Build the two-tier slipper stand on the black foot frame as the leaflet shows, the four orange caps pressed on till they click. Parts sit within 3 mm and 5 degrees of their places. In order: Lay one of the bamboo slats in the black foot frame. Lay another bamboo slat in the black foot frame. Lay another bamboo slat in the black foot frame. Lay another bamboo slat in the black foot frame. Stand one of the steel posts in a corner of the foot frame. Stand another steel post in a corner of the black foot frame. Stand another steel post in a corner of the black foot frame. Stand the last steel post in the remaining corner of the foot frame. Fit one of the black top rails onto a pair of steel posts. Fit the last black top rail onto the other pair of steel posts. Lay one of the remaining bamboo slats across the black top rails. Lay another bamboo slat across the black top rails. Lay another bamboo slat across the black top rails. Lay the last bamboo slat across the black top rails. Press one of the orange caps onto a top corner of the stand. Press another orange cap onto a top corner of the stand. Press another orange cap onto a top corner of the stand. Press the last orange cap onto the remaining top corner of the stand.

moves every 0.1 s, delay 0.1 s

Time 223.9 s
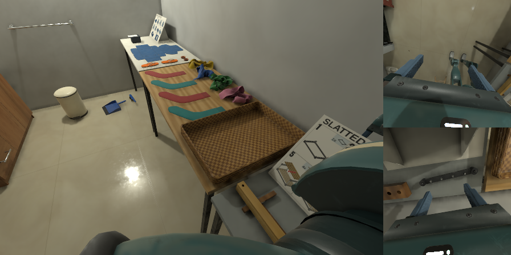C542 R655619337499600500449500586078e624528279 L389570279500600500590500543110e370527207

R502536501
R501525500500500499500
R501515499
R500510499
hold
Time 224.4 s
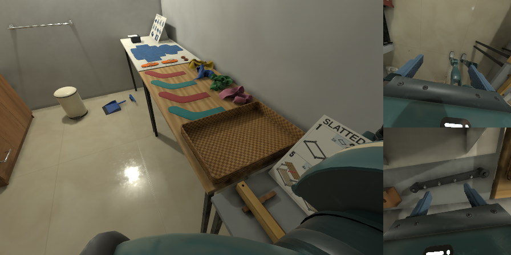C542 R656631338500600500449500586078e623534284 L389570279500600500590500543110e370527207

hold
hold
hold
hold
R500512500
R500523500
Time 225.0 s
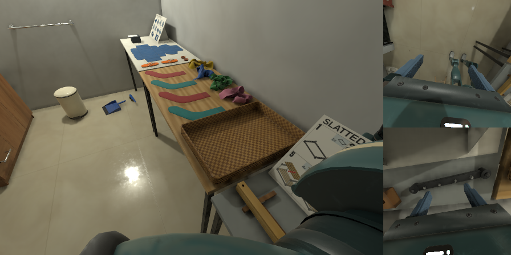C542 R656633338500600500449500586078e623535285 L389570279500600500590500543110e370527207

R500528501
R500525500
R500522499
R500519500
R500512500
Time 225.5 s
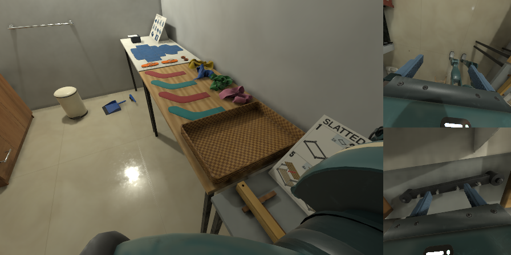C542 R656645338500600500449500586078e620543292 L389570279500600500590500543110e370527207

hold
hold
R500499500500500500468
hold
hold
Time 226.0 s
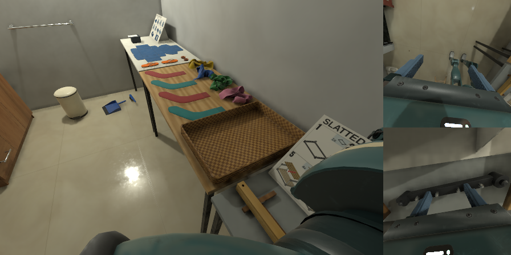C542 R656647338500600500449500586069e620543292 L389570279500600500590500543110e370527207

hold
hold
hold
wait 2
R500491500
R499480501
